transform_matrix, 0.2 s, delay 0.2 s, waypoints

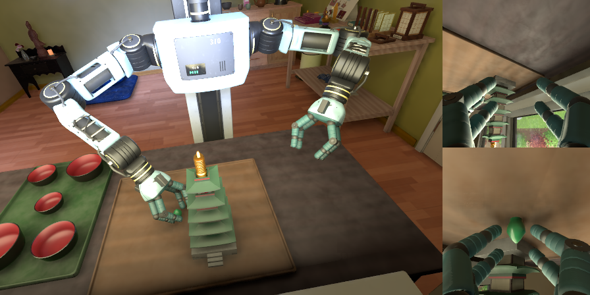R 522 -147 36, 34 51 -79, -83 55 0, 36, tips 19 -26 131, 19 26 131, -19 26 131, -19 -26 131. L 499 218 169, 35 -51 -79, 82 57 0, 52, tips 18 34 131, 19 -34 131, -19 -34 131, -19 34 131. Base. Camera 943 -47 567, -78 6 -62, 14 99 -8
right matrix: -0.431 -0.835 0.342 0.522 -0.660 0.551 0.512 -0.147 -0.616 -0.005 -0.788 0.036; gripper: 0.036; thumb: 0.019 -0.026 0.131; index: 0.019 0.026 0.131; middle: -0.019 0.026 0.131; ring: -0.019 -0.026 0.131
left matrix: -0.451 0.822 0.348 0.499 0.645 0.570 -0.509 0.218 -0.617 -0.005 -0.787 0.169; gripper: 0.052; thumb: 0.018 0.034 0.131; index: 0.019 -0.034 0.131; middle: -0.019 -0.034 0.131; ring: -0.019 0.034 0.131
base: 0.000 0.000 0.000

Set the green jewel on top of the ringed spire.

right matrix: -0.435 -0.834 0.340 0.521 -0.656 0.552 0.515 -0.147 -0.617 0.001 -0.787 0.034; gripper: 0.014; thumb: 0.019 -0.018 0.131; index: 0.019 0.017 0.131; middle: -0.019 0.016 0.130; ring: -0.019 -0.017 0.130
left matrix: -0.450 0.823 0.346 0.499 0.647 0.567 -0.509 0.218 -0.615 -0.005 -0.788 0.169; gripper: 0.051
